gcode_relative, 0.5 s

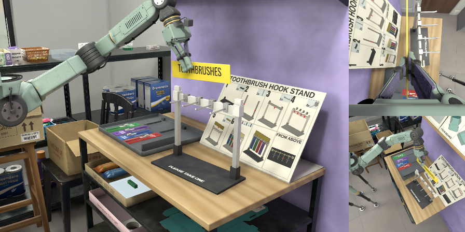R 808 -228 1168, 16 -44 -88, -97 -25 -5, 2. Base. Camera 221 -1261 1350, 44 85 -29, 89 -46 0

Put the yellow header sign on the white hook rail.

G91 G1 X-22.6 Y-77.9 Z-2.1 A0.3 B2.5 C1.4 S0.4
